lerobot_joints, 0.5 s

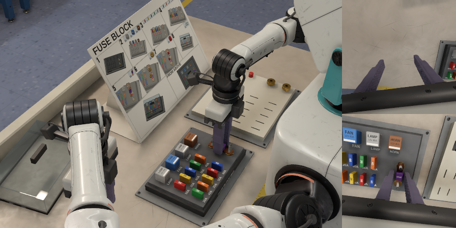R joints 82 30 -84 117 -95 95 79, 365 -80 32, 0 0 -100, 13 -99 0, 28. L joints 134 67 -123 113 -72 92 60, 391 334 146, 0 -1 -100, 32 -95 0, 80. Torso joints 301. Base. Camera -100 726 953, 46 -59 -66, -79 -62 0
{"right_j1.pos": 82.3, "right_j2.pos": 29.7, "right_j3.pos": -84.4, "right_j4.pos": 116.9, "right_j5.pos": -95.2, "right_j6.pos": 94.7, "right_j7.pos": 79.2, "right_grip.pos": 22, "left_j1.pos": 134.0, "left_j2.pos": 67.2, "left_j3.pos": -122.9, "left_j4.pos": 113.4, "left_j5.pos": -72.0, "left_j6.pos": 91.5, "left_j7.pos": 60.1, "left_grip.pos": 63, "t1.pos": 301.2, "forward.pos": 0.0, "left.pos": 0.0, "turn_left.pos": 0.0}

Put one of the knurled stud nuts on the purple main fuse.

{"right_j1.pos": 86.8, "right_j2.pos": 35.7, "right_j3.pos": -79.0, "right_j4.pos": 118.9, "right_j5.pos": -88.0, "right_j6.pos": 99.2, "right_j7.pos": 74.0, "right_grip.pos": 26, "left_j1.pos": 134.0, "left_j2.pos": 67.1, "left_j3.pos": -122.8, "left_j4.pos": 113.4, "left_j5.pos": -71.9, "left_j6.pos": 91.5, "left_j7.pos": 60.2, "left_grip.pos": 63, "t1.pos": 301.2, "forward.pos": 0.0, "left.pos": 0.0, "turn_left.pos": 0.0}
